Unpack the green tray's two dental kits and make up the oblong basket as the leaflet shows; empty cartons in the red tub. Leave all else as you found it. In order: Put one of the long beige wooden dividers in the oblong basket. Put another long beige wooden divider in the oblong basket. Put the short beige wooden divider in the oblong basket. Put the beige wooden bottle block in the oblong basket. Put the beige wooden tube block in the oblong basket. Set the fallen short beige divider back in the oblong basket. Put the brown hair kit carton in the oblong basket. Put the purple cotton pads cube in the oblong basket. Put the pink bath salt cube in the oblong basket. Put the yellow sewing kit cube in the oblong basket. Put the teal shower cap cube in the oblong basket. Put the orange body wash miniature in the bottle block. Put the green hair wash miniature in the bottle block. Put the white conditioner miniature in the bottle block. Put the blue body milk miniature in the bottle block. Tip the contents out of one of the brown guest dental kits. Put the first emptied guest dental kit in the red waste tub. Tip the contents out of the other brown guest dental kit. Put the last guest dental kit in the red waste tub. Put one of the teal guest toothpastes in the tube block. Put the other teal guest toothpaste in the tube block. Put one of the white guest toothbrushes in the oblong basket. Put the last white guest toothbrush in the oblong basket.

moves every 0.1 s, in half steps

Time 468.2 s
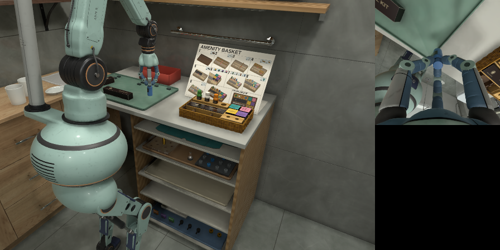C530 R458610541499600501596501471016t500484647i515509647m487508647e427484491

R622486455498452498500
R618486451498452498500
R619486447498450498500
R619488445498450498500
R619488447498452498500
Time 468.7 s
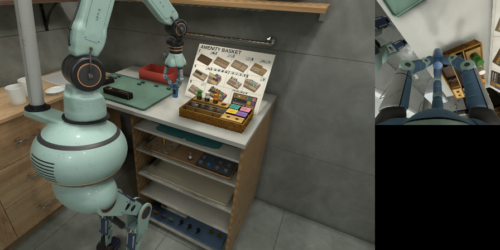C530 R487606529499600500599501511016t500484647i515509647m487508647e437486490

R621488449498452498500
R625488462498452498500
R629488479498452498500
R627490501498458498500
R625494516500462498500
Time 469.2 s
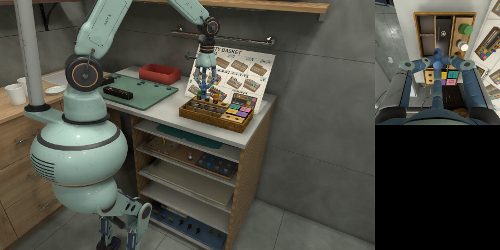C530 R524602520500600500583500556016t500484647i515509647m487508647e456495491

R613512529500466498500
R594530532500474498500
R563538525501484496500
R536536517501490496500
R515522510
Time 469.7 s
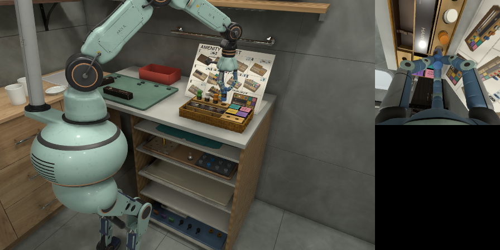C530 R546608526500600500569500573016t500484647i515509647m487507647e472510496

hold
hold
hold
hold
R500502500
R500508498500500502500
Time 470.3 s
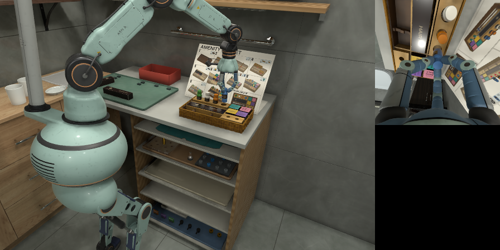C530 R546609527501600500569499573016t500484647i515509647m487507647e473511497

R500512498502500502500
R500512500502500502500
R498510500502500502500
R498508500502500502500
R500508500
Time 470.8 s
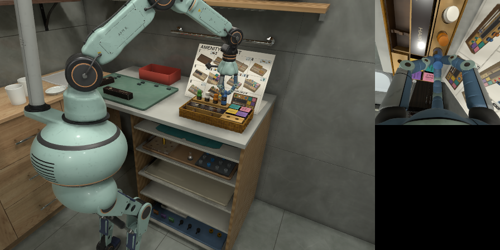C530 R546612527499600501569500573016t500484647i515509647m487507647e474512497

R500510500
R500510500
R500508500
R500508500t500506497m507497497
R500510500
